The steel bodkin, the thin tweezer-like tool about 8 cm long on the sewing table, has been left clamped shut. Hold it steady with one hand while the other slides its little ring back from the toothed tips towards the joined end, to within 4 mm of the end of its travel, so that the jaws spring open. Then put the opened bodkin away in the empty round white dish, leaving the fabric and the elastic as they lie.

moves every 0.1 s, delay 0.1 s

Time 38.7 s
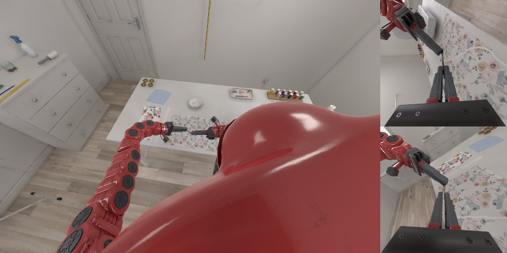C557 R503676354414545523545549575019e568650289 L494676362583548527461586467004e435628295

R500499499501500498500
R500499500505500494500 L500499498497498501500
R500499500510499490500 L500499498494496502500
R500498500514499487500 L500499498491495503500
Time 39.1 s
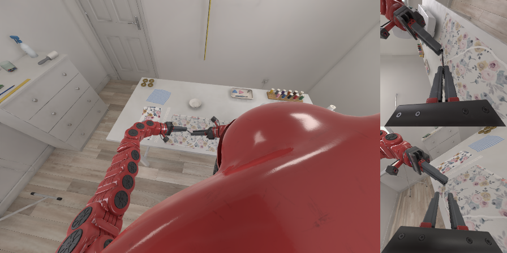C557 R504676354416548524547545576022e569648288 L494676362583549527461585466004e435627295

R499498499515498485500 L500500496489494503500
R500499500516498485500 L500501496489494503500
R499498500516497486500 L498500498489494503500
R500499500517497486500 L499501497489495503500
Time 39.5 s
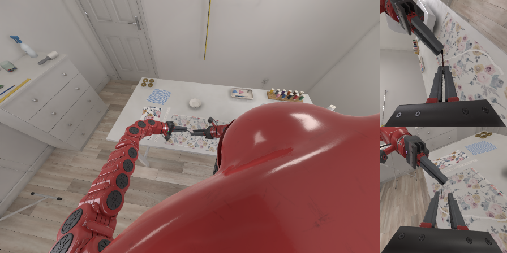C557 R504676355424557531551523583022e570643285 L494677361579554527461579453004e434620297

R500498501517497486500e499489490 L499500498489494504500
R499498500517496487500 L500500499489494504500
R500499500517496487500 L500500498489494504500
R499500499518496488500e496496487 L500499498490494503500
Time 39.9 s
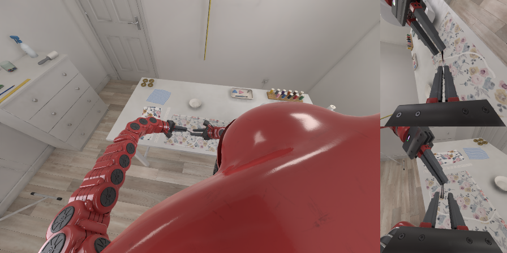C557 R504676355433562540550498587022e570640282 L494678361576561524462571441004e434614300

R499500500518496488500e491503485 L500499498490494503500
R499500500518495488500e487509483 L500500497489494503500
R500498501519495489500e487510483 L499499498489494503500
R500499500519495489500 L500499498489494503500
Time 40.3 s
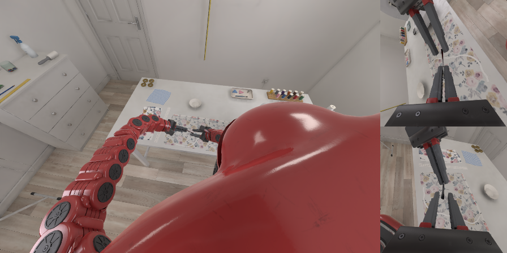C557 R503676356440562551542470586022e567641277 L494678361571567521465561429004e435608304

R500501500518496490500e491506481 L501500497490495503500
R500501499515496492500e491508484 L501499498492496503500
R500499500511497495500 L500498499494497502500
R500499498506498497500e494506493 L499498499
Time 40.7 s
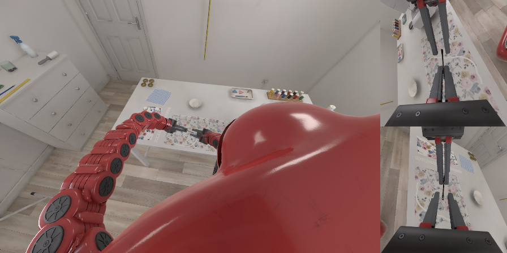C557 R503677356443557559534451580022e564643271 L494678361568571518467552421004e438603307

hold
hold
hold
hold
